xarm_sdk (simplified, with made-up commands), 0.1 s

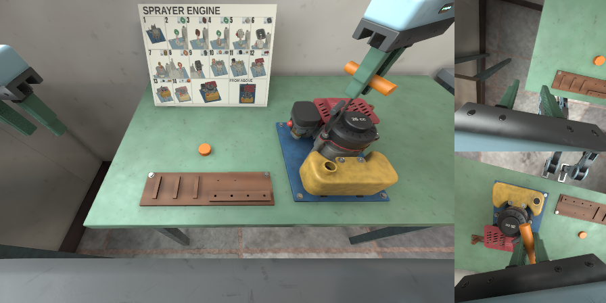R 456 -217 236, 0 0 -100, -43 90 0, 15. L 414 320 187, 0 1 -100, 0 -100 -1, 44. Base. Head 0 54. Camera 212 0 398, 58 0 -81, 0 -100 0
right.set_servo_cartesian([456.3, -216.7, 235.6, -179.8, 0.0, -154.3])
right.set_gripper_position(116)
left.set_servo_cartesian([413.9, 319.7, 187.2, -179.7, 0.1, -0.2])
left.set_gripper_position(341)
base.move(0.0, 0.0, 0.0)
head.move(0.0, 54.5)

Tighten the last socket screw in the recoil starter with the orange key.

right.set_servo_cartesian([456.2, -216.7, 231.6, -179.7, 0.2, -154.3])
right.set_gripper_position(0)
left.set_servo_cartesian([413.6, 320.0, 187.5, -179.7, 0.0, -0.2])
